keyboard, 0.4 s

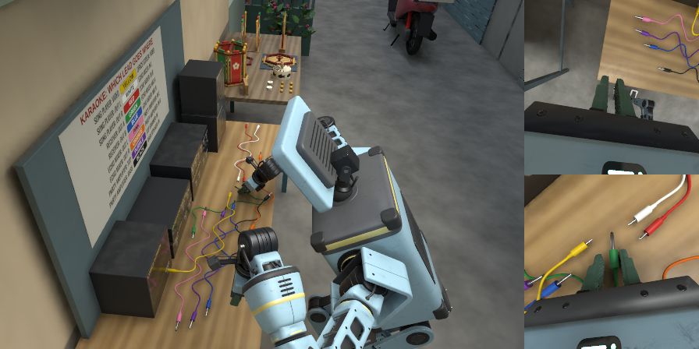R -37 1137 1392, -53 79 31, 52 1 85, 26. L -30 876 640, -23 97 2, 9 0 100, 12. Base. Camera 1934, 2 60 80, 100 -4 0

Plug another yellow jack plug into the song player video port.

R> d17 r13 s10 k3 l6
